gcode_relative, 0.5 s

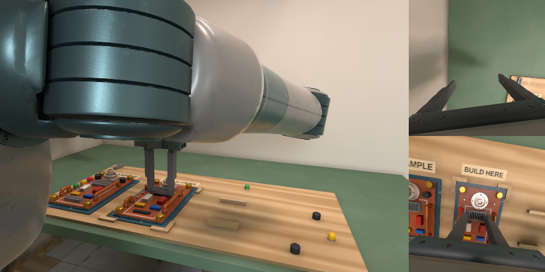R 527 -130 38, 0 0 -100, -16 -99 0, 48. L 804 276 112, 0 0 -100, 8 -100 0, 128. Base. Camera -135 -332 328, 97 13 -20, 14 -99 3

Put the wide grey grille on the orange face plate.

T1 G91 G1 X-0.4 Y-0.9 Z-5.0 A0.0 B0.0 C0.0 S38.2
